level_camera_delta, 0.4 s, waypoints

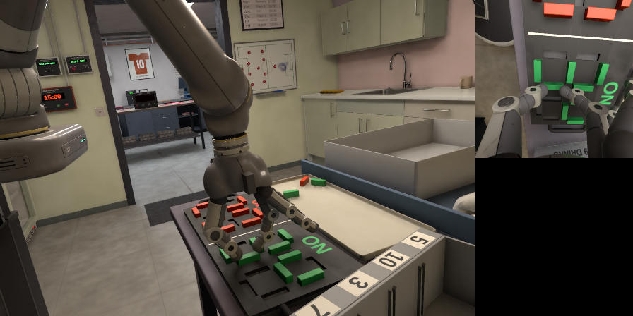R -16 290 502, 4 100 1, 92 -4 38, 20, tips 0 -23 176, 30 124 157, 0 20 177, -30 122 160. Camera 337, -3 24 97, 99 11 0

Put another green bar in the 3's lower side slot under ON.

R499498500500501501513t500493500i500500500m500509501r500504496
